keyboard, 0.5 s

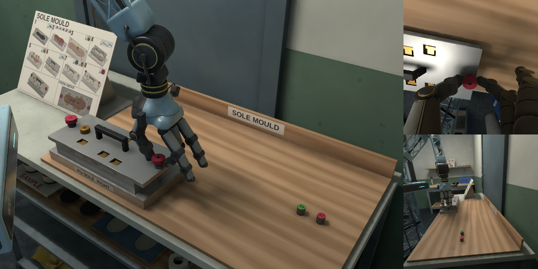R -105 609 830, 0 100 0, 88 0 -47, 27, tips 0 -28 175, 30 103 173, 0 22 177, -30 102 173. Base. Camera 729, 0 55 84, 100 0 0

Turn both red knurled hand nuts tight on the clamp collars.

> a1 e49 x15 index 0 -3 1 ring 0 -4 2
